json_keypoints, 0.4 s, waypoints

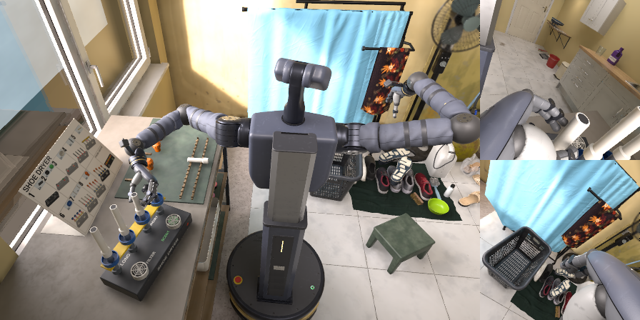R 411 -459 261, 0 0 -100, 100 0 0, 96, tips 15 -12 123, 21 106 124, 4 106 125, -13 107 122, -28 104 102. L -191 519 227, -90 17 -41, 18 98 0, 30, tips 20 -24 124, 23 -69 126, 7 -69 125, -10 -42 58, -22 -41 52. Base. Camera -861 75 1113, 71 9 -70, 11 -99 -1
{"right": {"points": [410.9, -459.2, 380.9, 353.0, -459.2, 260.9, 469.0, -459.2, 260.9], "thumb": [14.9, -12.0, 123.1], "index": [21.1, 105.6, 124.2], "middle": [3.9, 106.3, 125.3], "ring": [-12.6, 106.7, 121.6], "little": [-28.2, 104.4, 102.2]}, "left": {"points": [-82.7, 499.1, 275.3, -186.0, 543.8, 226.7, -195.1, 495.0, 226.6], "thumb": [19.9, -24.3, 124.3], "index": [23.3, -68.9, 125.7], "middle": [7.4, -68.9, 124.9], "ring": [-10.0, -41.6, 57.6], "little": [-22.3, -40.6, 51.8]}, "base": [0.0, 0.0, 0.000]}

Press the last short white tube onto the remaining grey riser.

{"right": {"points": [411.2, -459.6, 380.4, 353.3, -459.5, 260.4, 469.3, -459.6, 260.4]}, "left": {"points": [-36.5, 489.6, 294.8, -135.6, 536.6, 239.1, -148.3, 484.3, 243.8], "thumb": [16.3, -22.1, 124.0], "index": [23.3, -71.9, 125.7], "middle": [6.6, -70.6, 124.6], "ring": [-10.0, -40.7, 63.3], "little": [-21.6, -39.3, 57.8]}, "base": [0.1, 0.0, 0.000]}
